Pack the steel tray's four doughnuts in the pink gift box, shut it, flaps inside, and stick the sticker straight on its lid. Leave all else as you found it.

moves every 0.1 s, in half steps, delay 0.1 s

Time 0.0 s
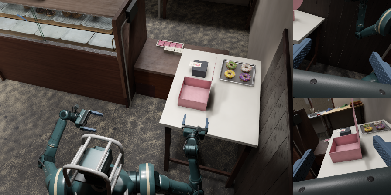C549 R560798469522507597598501478110e556864389 L420822479597507476476495403110e341853431

hold
R500496500 L500496500
R500484500e500484500 L500484500e500484500
R500470500e498468498 L500468500e500468500
R500456500e500456500 L500454500e500456500
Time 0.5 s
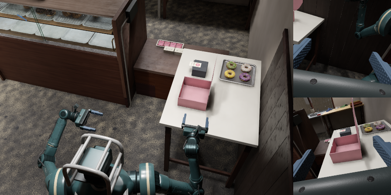C549 R560795469522507597598501478110e557863389 L420820479597507476476495403110e341852431

R500446500e507448505 L500448500e500452502
R500446500e507446505 L500448500e500452502
R500452500e504452501 L500452500e500454502
R500460500e498460498 L500460500e500458500
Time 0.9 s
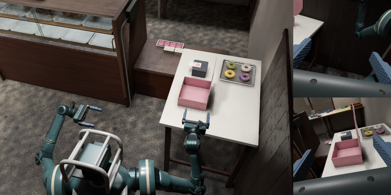C549 R560784469522507597598501478110e558852390 L420809479597507476476495403110e341842431

R500460500e498460498 L500460500e500458498
R500456500e500456500 L500456500e500456500
R500456500e500458500 L500456500e500456500
R500458500e498458500 L500458500e500458500
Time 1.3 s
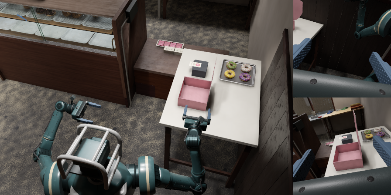C549 R560774469522507597598501478110e558841390 L420799479597507476476495403110e341831431

R500464500e493464497 L500466500e499460496
R500476500e491476494 L500476500e499468496
hold
hold
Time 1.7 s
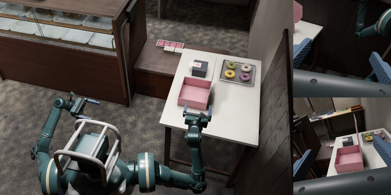C549 R560769469522507597598501478110e557836389 L420794479597507476476495403110e341825431

R500500500
hold
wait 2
L500500502
L501504504504498501500
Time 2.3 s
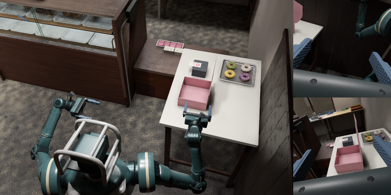C549 R560769469522507597598501478110e556836389 L420794479597507476476495403110e341824431

L502508508509494502500
L503512514513490505500
L504518520518488506500
L505522522520488508500
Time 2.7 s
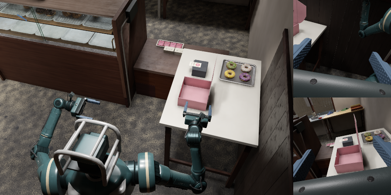C549 R560769469522507597598501478110e556836389 L420795480597510480480500402110e340824430

L503524526524484509500
L503526532531482512500e499506494
L500530539535480513500
L497530544540480516500
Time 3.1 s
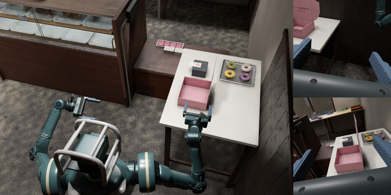C549 R560769469522507597598501478110e556835389 L421800486598519493490517402110e340825429

L492530547545478519500
L486528550549478520500e494506491
L481526555554478523500e496508491
L476520558559478526500e496506491
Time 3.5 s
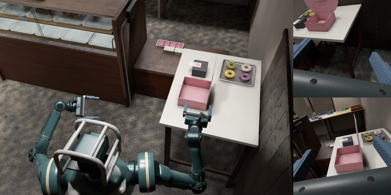C549 R560769469522507597598501478110e556836389 L419807495594531516500546411110e339826428

L471512557564478531500e492504490
L465504559569478534500e491506488
L461496557572478538500e491506488
L454486555575480543500e491504486
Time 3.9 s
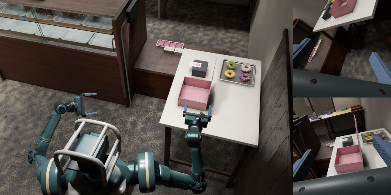C549 R560769469522507597598501478110e556836389 L414810507582536545497581441110e337827426

L451472549578480547500e491504486
L452460543580480550500e491504486
L452448535581480554500e491506486
L444434526584478556500e488506484
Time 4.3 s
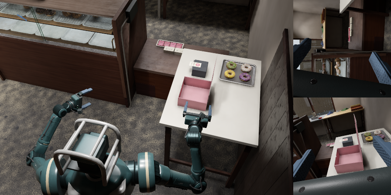C549 R560769469522507597598501478110e556835389 L404805518562527574471595490110e335828423

L428416517584472549500
L413400502584468541500
L406390481586470537500e477510458
L416390459586472539500e474506454
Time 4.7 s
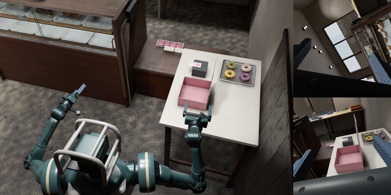C549 R560769469522507597598501478110e556836389 L389788521541495591437570532110e332830418

L436396438583474546500e476506454
L462408420581478554500e478506456
L487428409579482563500
L508450402574486570500
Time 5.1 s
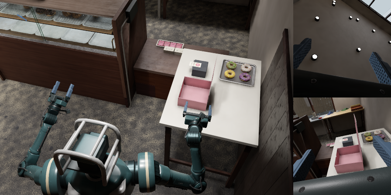C549 R560769469522507597598501478110e556835389 L376766509535454582414519547110e327830408

L528476402569490575500e479500458
L543502405564492580500e481498461
L551534415557494584500e483496461
L552558426549496588500e481490461
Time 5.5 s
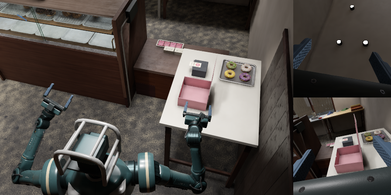C549 R560769469522507597598501478110e556836389 L381760489559444558420450533110e322830399

L546582437542498589500e482490465
L534600450534500591500e483488467
L518614461527500590500e483484467
L498622470521498590500e483480467
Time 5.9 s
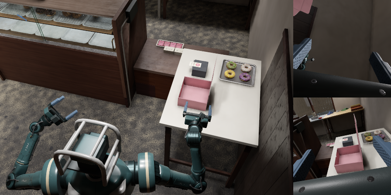C549 R560769469522507597598501478110e556836389 L390776475585476546469405509110e318828391

L479624478517498588500e484482471
L460618484510498586500e485482477
L444610487505496583500e487480478
L430600488501494580500e485478477
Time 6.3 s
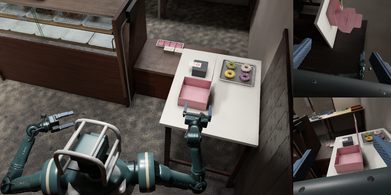C549 R560769469522507597598501478110e556836389 L386801470584526547531405497110e315824384

L418588489500492576500e488478480
L412574488497490570500e488480484
L409560487493490565500e489478486
L409546487492490559500e489480486
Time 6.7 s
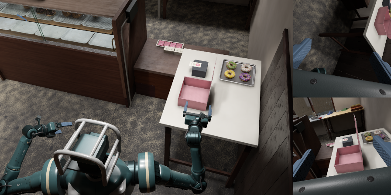C549 R560769469522507597598501478110e556836389 L370820467556566550576435500110e313820380

L411534486493488553500e492482490
R500500500 L417524485494488548500e494486489
L427514483495488542500e494484489
L435506483493490536500e494486493
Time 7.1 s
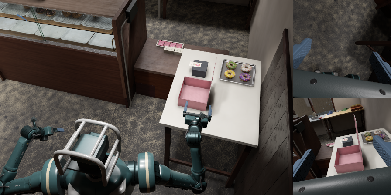C549 R560769469522507597598501478110e556835389 L352828464522584549595469509110e311817377

L444504485494490530500e495488497
L452500488495492526500e495488495
L463498490496494519500e497492497
L474498491497494515500e498494498
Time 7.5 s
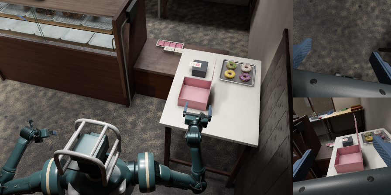C549 R560769469522507597598501478110e557836389 L340829460499589546598492516110e310815376

L485500495498496509500
L493500497
hold
L500500500
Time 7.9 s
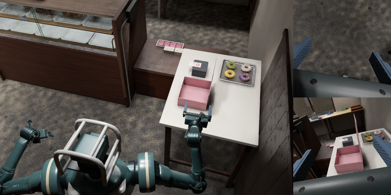C549 R560769469522507597598501478110e557835389 L336828459492589545598500519110e310814375

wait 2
B500501499
B501502496
B503504492
B505507488
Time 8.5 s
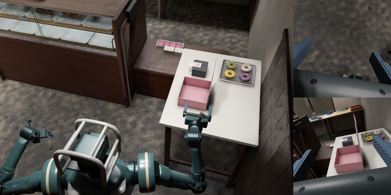C549 R561769469522507597597501478110e556835389 L336828460492589545598500519110e310814376

B507510484
B508512480
B509513476
B511516472
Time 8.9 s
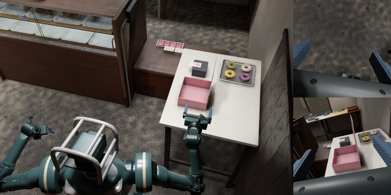C549 R561769466527507596596501473110e553835386 L336828467494589545599500514110e306814384

B513518469
B514520465
B516522461
B517523458
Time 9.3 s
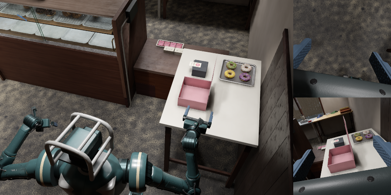C549 R562769459535507593594501465110e547835381 L338828481498589545600500505110e301814401

B518525455
B520527451
B521529448
B522531446
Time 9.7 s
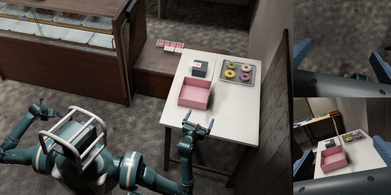C549 R562769450547507588588501453110e537835374 L343828500504589545600500492110e296814426

B523532444
B525533441
B526534438
B526535436
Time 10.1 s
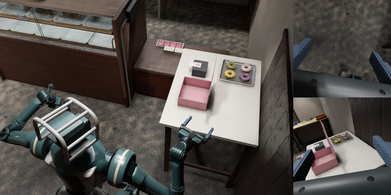C549 R560769438561507579579501439110e523835367 L352828524511589544597500476110e294814459

B527536435
B528537433
B529538431
B529539430
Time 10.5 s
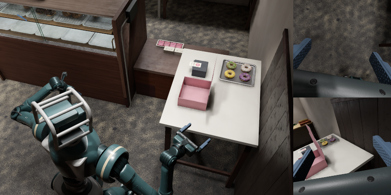C549 R556769425575507566566501425110e506835363 L368828549519589541591500458110e298814496

B530539429
B530540428
B531540428
B531540427
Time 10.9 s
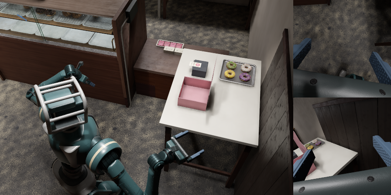C549 R549769413587507549550501413110e487835362 L390828572527589536580500440110e311814535

B531540427
B530540427
B530540428
B530540428
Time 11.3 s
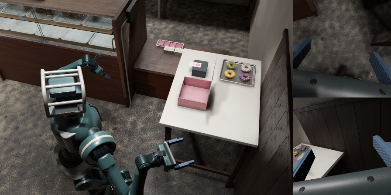C549 R539769401595507530530501405110e468835364 L418828591534589529566500425110e332814571

B530539428
B530539429
B529538432
B528537433
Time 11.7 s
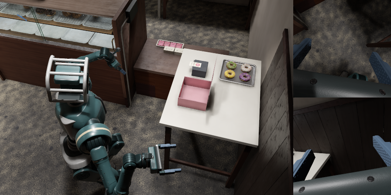C549 R527769392599507510509501400110e450835371 L448828603540589522549500413110e360814601

B527536434
B526535436
B525535438
B525533441
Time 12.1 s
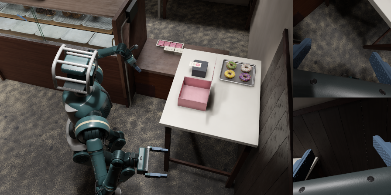C549 R515769386599507490490501400110e435835380 L477828608543589514531500405110e391814623

B524532443
B522530446
B521529449
B520527452
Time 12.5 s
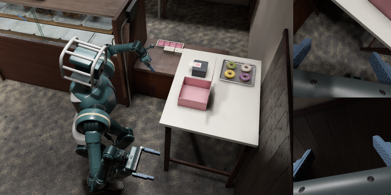C549 R503769383596507474474501404110e423835391 L503828608545589506514500401110e421814638

B518525454
B517523457
B515522461
B514520465
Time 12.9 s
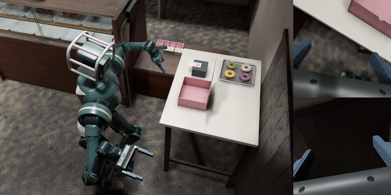C549 R493769382592507461461501408110e415835400 L524828605545589500501500400110e446814645

B513518469
B511516473
B509514476
B508511480
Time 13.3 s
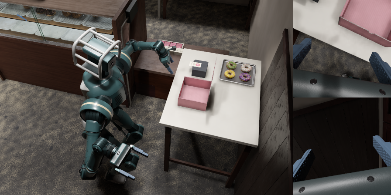C549 R487769382588507453452501412110e411835408 L538828601545589496492500400110e464814649

B507509484
B505507488
B503505492
B501502496
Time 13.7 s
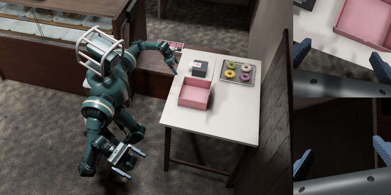C549 R484769383585507448448501415110e409835412 L546828599545589494487500401110e474814650

B500501498
B500503498
B500507496
B499511494
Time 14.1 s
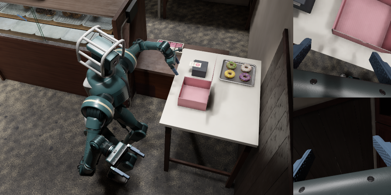C549 R482769383585507447447501415110e408835414 L547828599545589493486500401110e477814651

B499515492
B499518490
B500521488
B500523486
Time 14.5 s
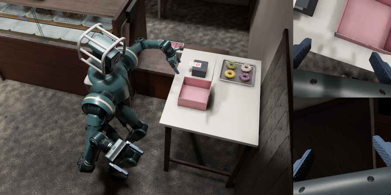C549 R480769387584507446445501416110e407835419 L549828601545589492484500401110e480814655

B499526485
B499529484
B499531482
B499533481
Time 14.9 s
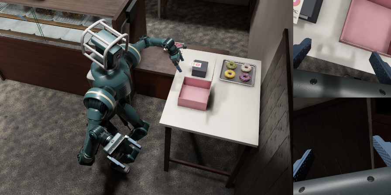C549 R477769397581507442441501419110e404835434 L556828607544589490479500402110e491814665

B499535480
B499537479
B500538478
B500540477
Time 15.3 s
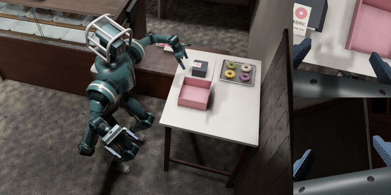C549 R473769408577507437437501423110e403835450 L564828614543589487473500404110e503814676

B499540476
B499540476
B499541476
B499541477
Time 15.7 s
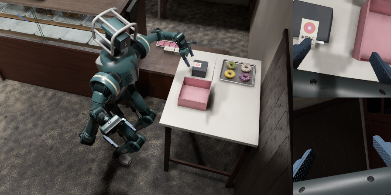C549 R469769420573507432432501427110e402835463 L573828619543589485467500406110e514814684

B499540477
B499539477
B499538478
B499538479
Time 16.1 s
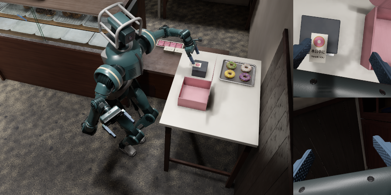C549 R466769434568507427427501431110e402835481 L584828625541589482461500408110e528814694

B499536480
B499534480
B500532481
B500529483
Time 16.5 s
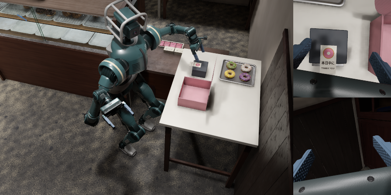C549 R464769446564507423423501436110e403835498 L593828631540589479455500411110e542814702

B499527485
B499524486
B499521487
B500518489
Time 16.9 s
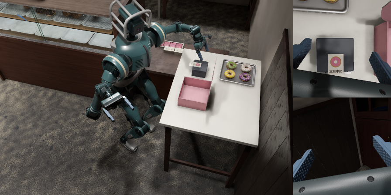C549 R463769455560507420420501440110e405835510 L601828634539589478451500413110e553814707

B500515492
B499512494
B499508495
B500505497
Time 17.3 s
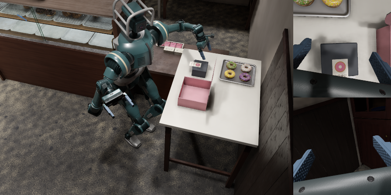C549 R463769461558507419419501442110e406835517 L605828635539589477449500414110e559814710

hold
hold
hold
L513508505500498500489
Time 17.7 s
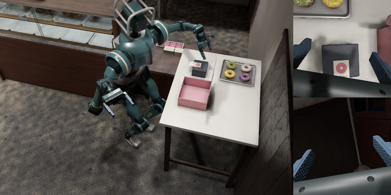C549 R463769462558507419418501442110e406835518 L606828636539589476448500414110e561814711

L535518509500494498500
L564530503499488496500
L586538492499484496500
L598540479499482496500e538474478
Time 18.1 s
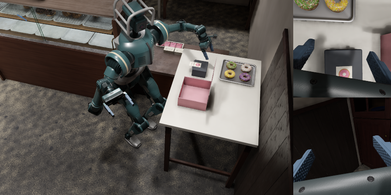C549 R463769462558507419418501442110e406835518 L613832637541589478452500412099e561814711

L600538472497482497500e543504454
L599536465497482495500e543536432
L599538458497484495500e540550418
L599538456499484494500e538548408
